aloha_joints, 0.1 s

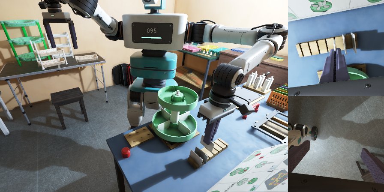R joints 114 -5 66 121 56 98 57, 183 -487 341, 0 0 -100, 0 -100 0, 128. L joints 95 50 -108 94 -88 76 85, 490 280 95, 1 0 -100, 67 -75 0, 2. Torso joints 389. Base. Camera 928 126 517, -85 -18 -50, -21 98 0
[1.656, 0.874, -1.877, 1.647, -1.536, 1.321, 1.489, 0.01, 1.985, -0.094, 1.151, 2.109, 0.979, 1.714, 0.991, 1.00, 0.389, 0.000, 0.000, 0.000]

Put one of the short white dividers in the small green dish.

[1.736, 0.874, -1.830, 1.697, -1.482, 1.429, 1.410, 0.00, 1.985, -0.094, 1.151, 2.110, 0.979, 1.714, 0.991, 1.00, 0.389, 0.000, 0.000, 0.000]
